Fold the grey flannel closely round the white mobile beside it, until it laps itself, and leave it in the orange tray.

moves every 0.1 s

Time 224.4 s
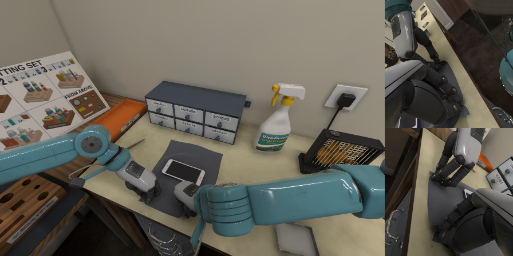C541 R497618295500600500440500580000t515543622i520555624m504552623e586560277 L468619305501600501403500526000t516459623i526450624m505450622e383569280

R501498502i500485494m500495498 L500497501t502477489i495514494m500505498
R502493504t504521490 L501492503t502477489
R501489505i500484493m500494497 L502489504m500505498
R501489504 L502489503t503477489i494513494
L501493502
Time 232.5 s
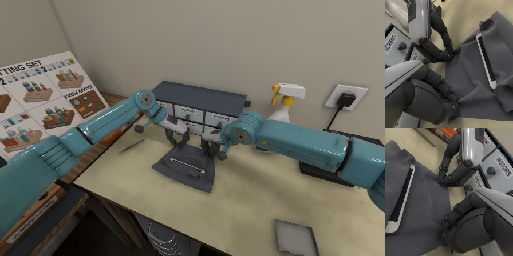C541 R517618345499600500439500579000t515543622i522554624m504554623e585557278 L487618356500600500400500499000t515457622i521445624m504448624e418576305

Rt504520491m501494498 Lt503478490m500506497
Li499515493m500506497
R499499498t503520491i497486494 L500497499i498515493
R498495496 L499493497t503478489m501507497
R498490496t503521490m500493497 L499489496
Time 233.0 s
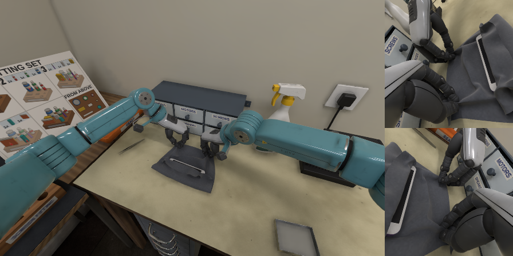C541 R517617343500600499439500579000t514544622i521554624m505554624e585557278 L487616355500600500400500499000t515457622i522446624m504449624e418576304

R498488497i498485493 L499488496
R499492498 L500492498
Ri499484493 L500497499i498516493
hold
hold
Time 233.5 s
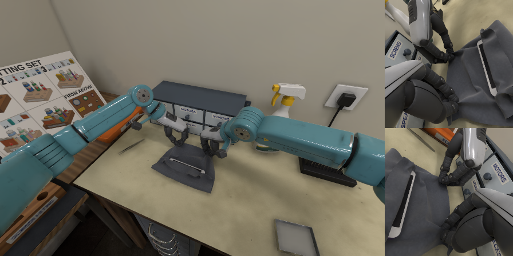C541 R516614343500600499439500579000t512543622i518554624m504554624e586555278 L487614355500600500400500499000t515457622i521446624m505448624e416575304

Lt504477489
hold
R499499499501500500500 L499499499
R498494495502500499500 L498495496502500499500
R496488490503500498500 L496491491503500499500
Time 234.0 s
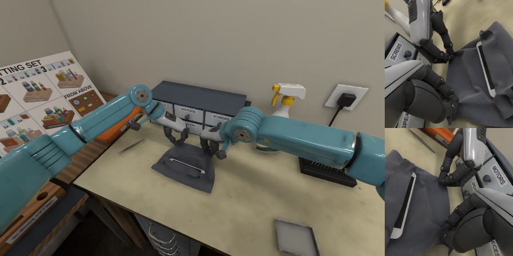C541 R516612341501600501439499579000t512543622i518554624m504554624e587554278 L486612353501600502400501499000t514457623i521446624m505448624e415575304

R494484484504500498500 L494488486504500498500
R492484480505500498500 L492487482505500498500
R490487477505500498500 L491489479505500498500
R490490475505500498500 L491492478504500498500
R489495474504500498500 L490496477504500498500
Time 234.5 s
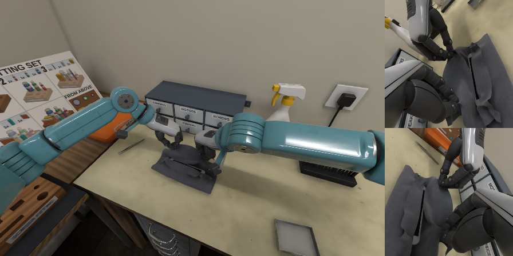C541 R511605331504599511439494579000t512543622i518554624m504554624e590550277 L482607344504599511400504499000t514457623i521446624m505448624e404574298

R489500474504500498500 L490499477505500498500e474495482
R489506475505500497500 L490505477505500498500
R490510477506500497500 L492509479505500497500
R492513482505500498500 L493512483505500497500
R494514486505500498500 L495512487505500498500
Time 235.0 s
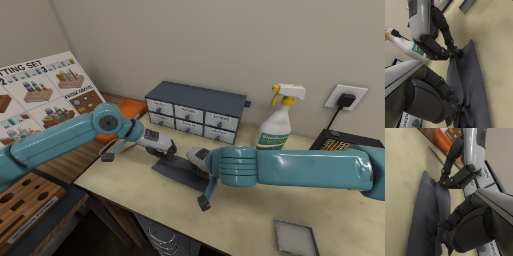C541 R507610320508598520439489578000t512543622i518554624m504554624e589554277 L478611334508597521400509500000t514457623i521446624m505448624e392573288

R495514490504500498500 L496511491504500498500
R497512493503500498500 L497509494503500498500
R499507496 L498505497
L500502499
R500500500
hold
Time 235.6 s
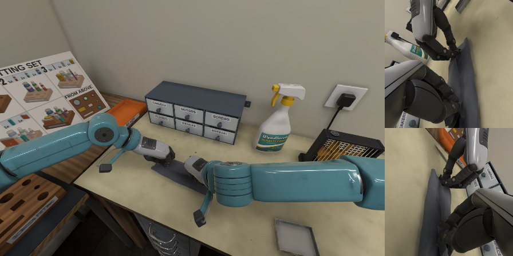C541 R506614317510597523439488578000t512543622i518554624m504554624e588558277 L477614331510596524401511500000t514457623i521446624m505448624e388573284

hold
hold
hold
hold
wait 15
Rt505517493i502487494m501494497 Lt503482491i499513494m500505497
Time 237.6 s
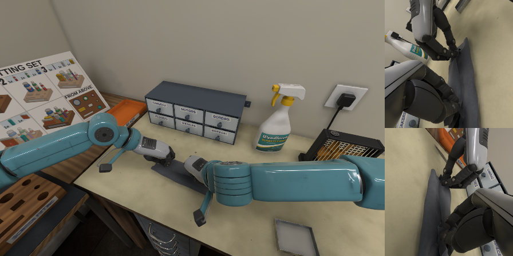C541 R506614317510597523439488578000t512543622i518554624m504554624e588558277 L477614331510597524401511500000t514457623i521446624m505448624e388573284

Rt504504498i502497498m500501499 Lt502495497i500503498m499498499
Rt503491502i502506501m500506501 Lt501509501i500494500m499491501
Rt502488502i501508501m500508501 Lt501512502i501492501m499490501
Rt502486503i501508501m500507501 Lt501513503i500491502m500491502
Rt500493501i500504500m500503500 Lt500507501i500495501m500496501
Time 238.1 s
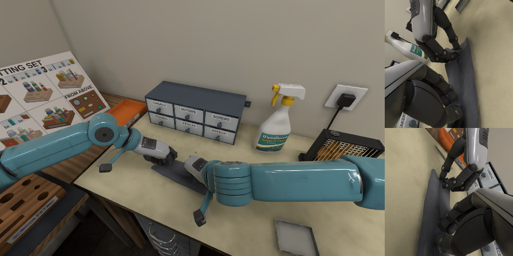C541 R506614317510597523439488578016t516531624i521562625m504562625e588558277 L477614332510597524401511500016t515468624i521438626m504438625e388573284

Lt500502500i500499500m500499500
Rt499501500
R500494499 L500494499
R500487498 L501486499t500501500i500499500m500499500
R502480494 L508483503498500502500t500507500i500493500m500493500
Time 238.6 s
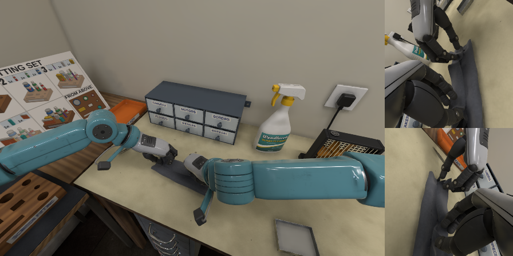C541 R506610317510597523439488578016t515531624i521563625m504563625e588556277 L477610331510597524401510500018t515469624i521437625m504437625e388572285

R505476489499500501500 L519486508494500503500t500512500i500488500m500488500
R511471482497500502500 L532493515489500504500t500515500i500485500m500485500
R517468473494500502500 L542498520486500506500
R521465466493500503500 L540505517487500506500
R523463463492501503500 L530512510490500504500
